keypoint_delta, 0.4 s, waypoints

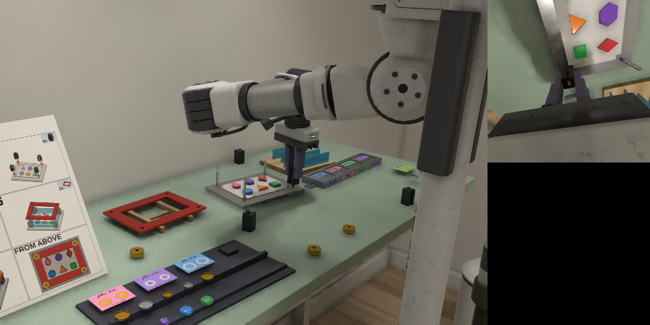R 138 444 1266, -1 100 1, -62 -1 79, 21. Base. Camera 499, 1 32 95, 100 -3 0

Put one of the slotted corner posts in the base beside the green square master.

R501510500494499505505500491 B500500500
